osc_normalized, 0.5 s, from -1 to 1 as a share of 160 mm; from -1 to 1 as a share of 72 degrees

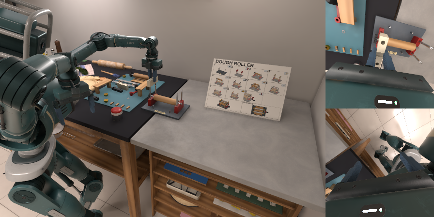R 199 -120 1133, 0 -1 -100, -84 -54 1, 110. L 560 276 1077, 0 0 -100, 75 -66 0, 20. Base. Camera 365 -841 1573, 19 83 -52, 97 -22 0

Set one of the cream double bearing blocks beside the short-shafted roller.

[0.000, 0.000, 0.000, 0.000, 0.000, 0.000, -1.00, 0.001, 0.001, -0.060, 0.000, 0.000, 0.007, 1.00, 0.000, 0.000, 0.000]
